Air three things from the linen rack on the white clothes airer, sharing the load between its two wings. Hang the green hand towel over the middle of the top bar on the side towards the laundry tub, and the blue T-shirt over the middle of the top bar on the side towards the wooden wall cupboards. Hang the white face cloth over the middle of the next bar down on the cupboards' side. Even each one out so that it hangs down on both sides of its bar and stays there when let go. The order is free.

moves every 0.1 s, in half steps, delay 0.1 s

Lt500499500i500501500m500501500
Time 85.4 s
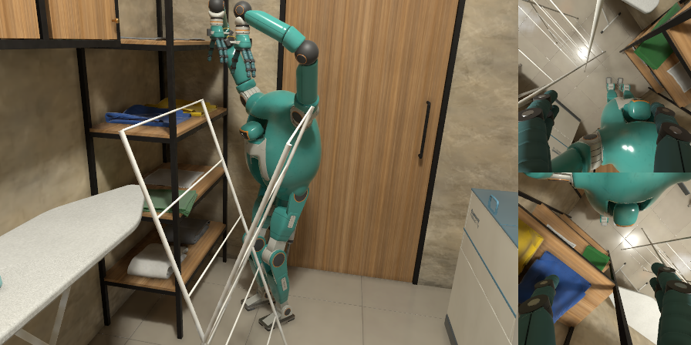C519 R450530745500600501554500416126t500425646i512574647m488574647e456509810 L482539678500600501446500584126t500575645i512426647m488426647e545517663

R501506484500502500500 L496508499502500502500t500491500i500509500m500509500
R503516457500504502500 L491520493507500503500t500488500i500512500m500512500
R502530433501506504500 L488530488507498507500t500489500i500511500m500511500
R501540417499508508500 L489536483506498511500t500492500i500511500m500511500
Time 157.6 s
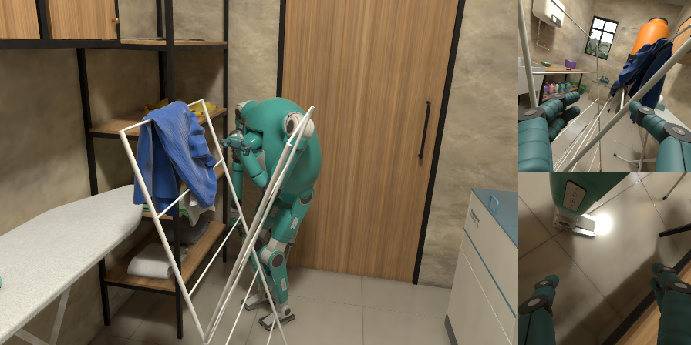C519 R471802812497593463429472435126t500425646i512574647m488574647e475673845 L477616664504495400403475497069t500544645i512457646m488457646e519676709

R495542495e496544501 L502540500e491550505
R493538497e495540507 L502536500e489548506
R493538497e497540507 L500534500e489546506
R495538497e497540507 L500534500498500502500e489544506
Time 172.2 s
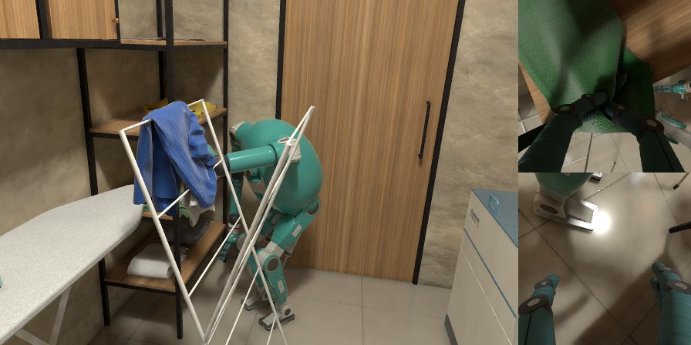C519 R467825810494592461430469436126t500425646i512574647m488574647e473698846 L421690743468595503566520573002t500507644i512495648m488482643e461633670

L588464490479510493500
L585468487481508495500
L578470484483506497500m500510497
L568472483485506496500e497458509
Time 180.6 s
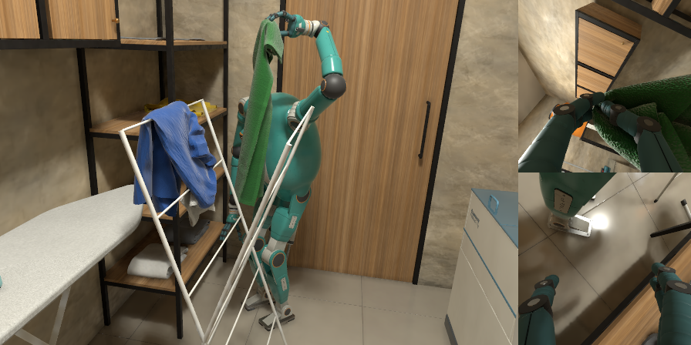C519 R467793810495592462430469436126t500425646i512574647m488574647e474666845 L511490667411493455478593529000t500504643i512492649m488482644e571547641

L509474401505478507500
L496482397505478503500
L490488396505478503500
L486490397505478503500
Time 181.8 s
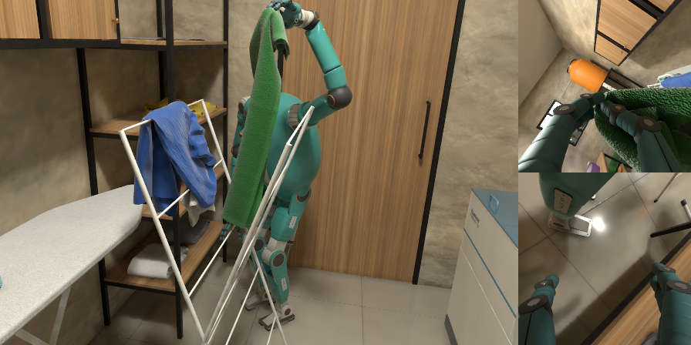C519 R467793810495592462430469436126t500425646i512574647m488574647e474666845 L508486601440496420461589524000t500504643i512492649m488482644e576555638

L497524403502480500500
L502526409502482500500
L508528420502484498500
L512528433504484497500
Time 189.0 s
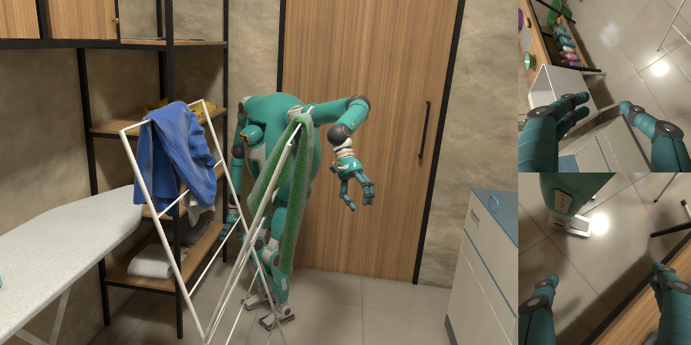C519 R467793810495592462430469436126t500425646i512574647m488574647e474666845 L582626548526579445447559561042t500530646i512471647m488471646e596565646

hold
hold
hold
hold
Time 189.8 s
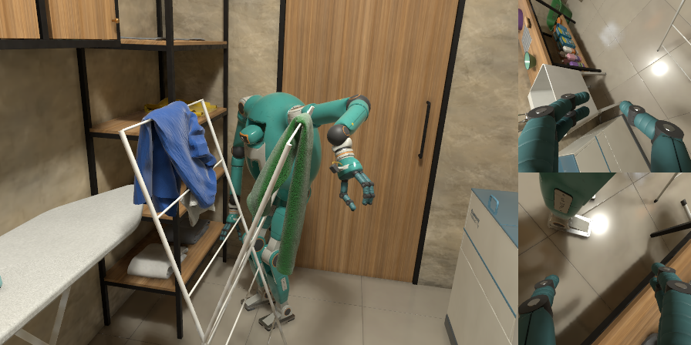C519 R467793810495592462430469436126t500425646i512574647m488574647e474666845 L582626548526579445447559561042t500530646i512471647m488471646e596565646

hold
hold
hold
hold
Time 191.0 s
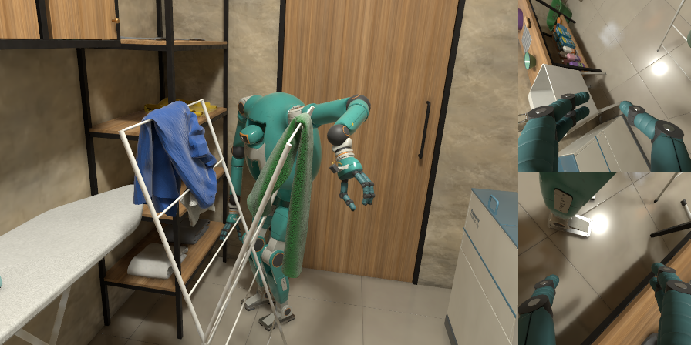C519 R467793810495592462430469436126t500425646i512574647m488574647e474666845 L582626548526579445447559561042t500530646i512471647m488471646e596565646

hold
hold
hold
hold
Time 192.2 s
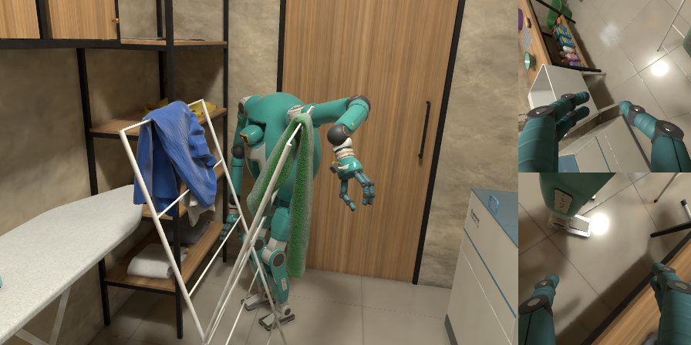C519 R467793810495592462430469436126t500425646i512574647m488574647e474666845 L582626548526579445447559561042t500530646i512471647m488471646e596565646

hold
hold
hold
hold
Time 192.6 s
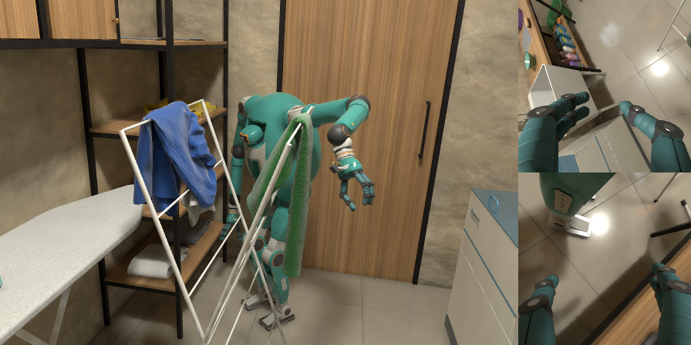C519 R467793810495592462430469436126t500425646i512574647m488574647e474666845 L582626548526579445447559561042t500530646i512471647m488471646e596565646

hold
hold
hold
hold
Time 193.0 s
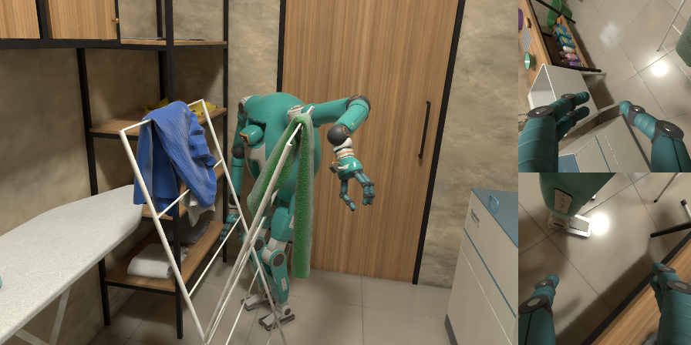C519 R467793810495592462430469436126t500425646i512574647m488574647e474666845 L582626548526579445447559561042t500530646i512471647m488471646e596565646

hold
hold
hold
hold
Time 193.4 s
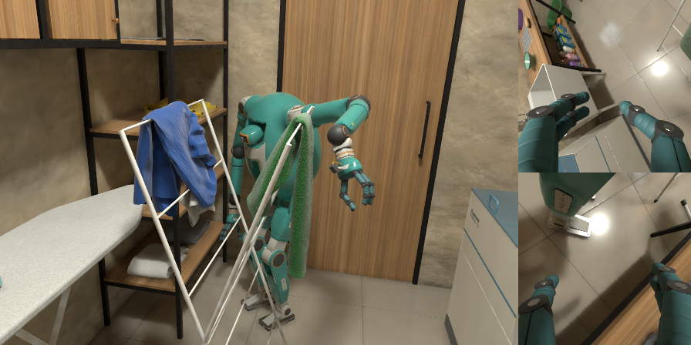C519 R467793810495592462430469436126t500425646i512574647m488574647e474666845 L582626548526579445447559561042t500530646i512471647m488471646e596565646

hold
hold
hold
hold
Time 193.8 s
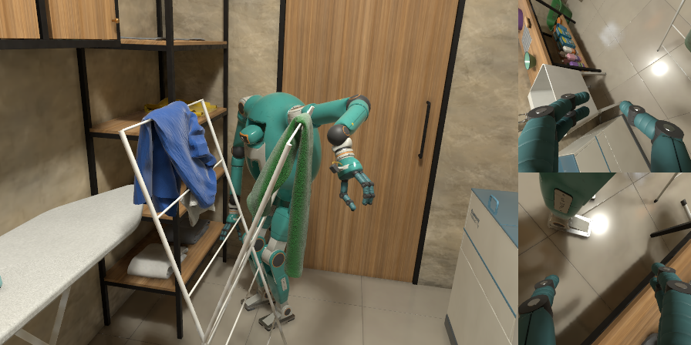C519 R467793810495592462430469436126t500425646i512574647m488574647e474666845 L582626548526579445447559561042t500530646i512471647m488471646e596565646

hold
hold
hold
hold
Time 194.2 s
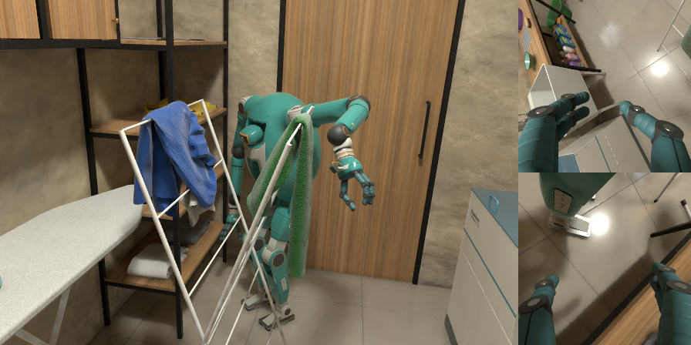C519 R467793810495592462430469436126t500425646i512574647m488574647e474666845 L582626548526579445447559561042t500530646i512471647m488471646e596565646

hold
hold
L517506520504500499500t500506500i500494500m500494500e518504513
L536514539506498499500t500514500i500486500m500486500
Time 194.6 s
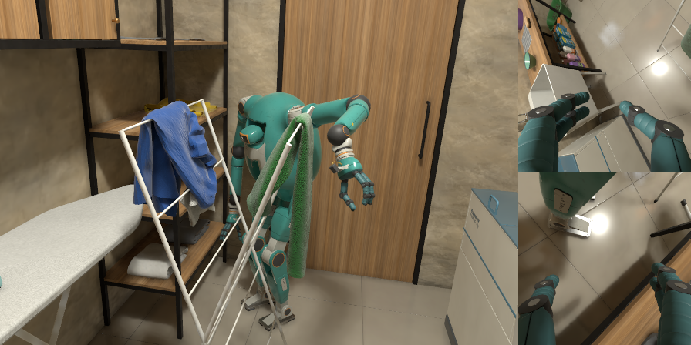C519 R467793810495592462430469436126t500425646i512574647m488574647e474666845 L582626548526580445447559561043t500530646i512471647m488471646e596565646

L545522558510494498500t500522500i500478500m500478500
L543530570515492496500t500519500i500481500m500481500
L533534580519490491500
L523538585522490488500
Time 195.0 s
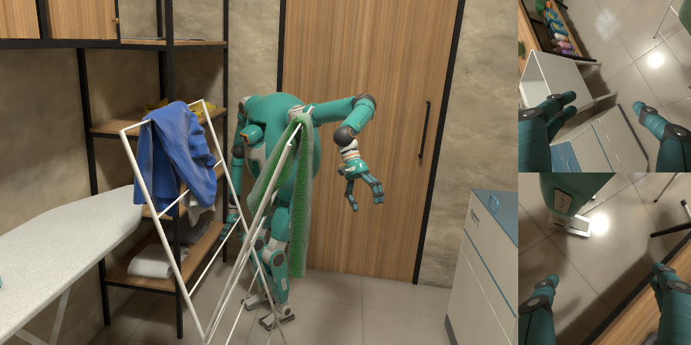C519 R467793810494592462430469436126t500425646i512574647m488574647e474666845 L592633564532584456446555564087t500553646i512449647m488449647e605564654

L518540588524488486500
L514540589524488486500
L512536587524488486500e505500507
L509534584524488486500e505502505
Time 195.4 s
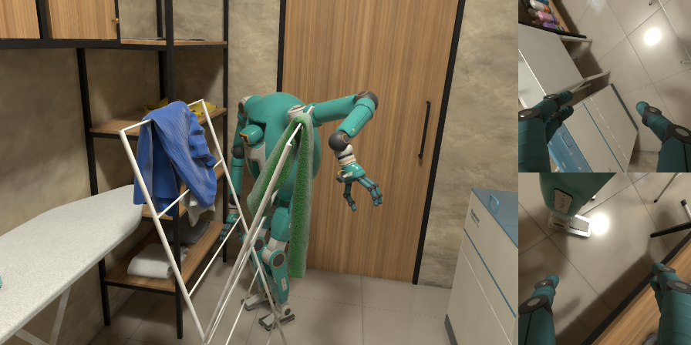C519 R467793810495592462430469436126t500425646i512574647m488574647e474666845 L596641584544586474446549568090t500554646i512447647m488447647e607563658

L508528576520490487500
L508522566517492489500
L508516553513494492500
L506512541511496494500
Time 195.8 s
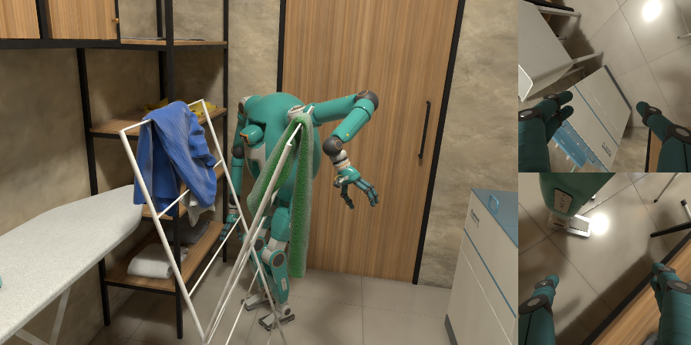C519 R467793810495592462430469436126t500425646i512574647m488574647e474666845 L598645597552584486446545571090t500554646i512447647m488447647e607563658

L504506524
hold
hold
hold
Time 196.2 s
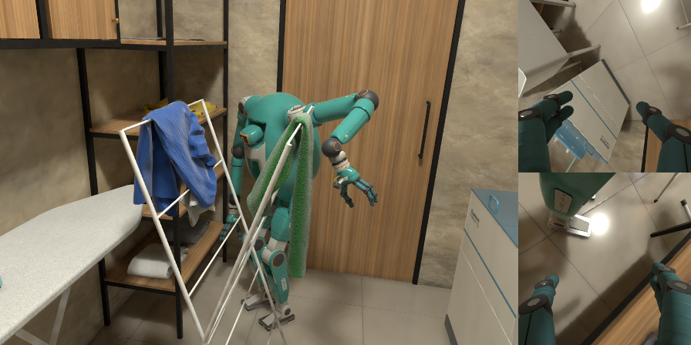C519 R467793810495592462430469436126t500425646i512574647m488574647e474666845 L599646602554584490445544572090t500554646i512447647m488447647e608562659

hold
hold
hold
hold
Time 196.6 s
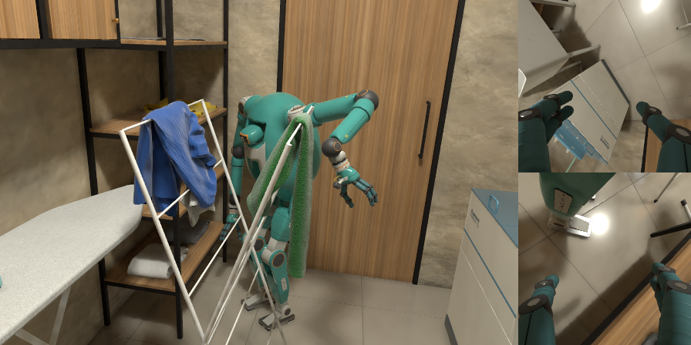C519 R467793810495592462430469436126t500425646i512574647m488574647e474666845 L599646602554584490445544572090t500554646i512447647m488447647e608562659

hold
hold
hold
hold
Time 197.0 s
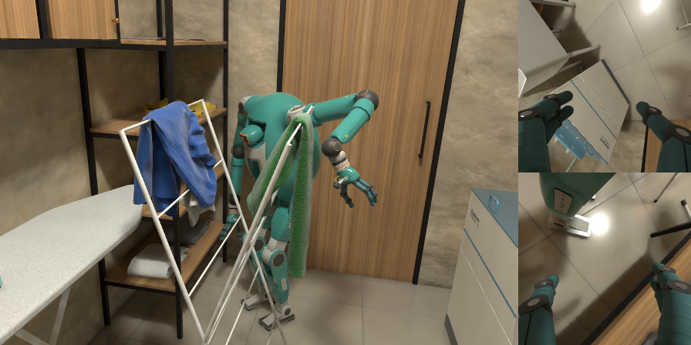C519 R467793810495592462430469436126t500425646i512574647m488574647e474666845 L599646601554584490445544572090t500554646i512447647m488447647e608562659

done
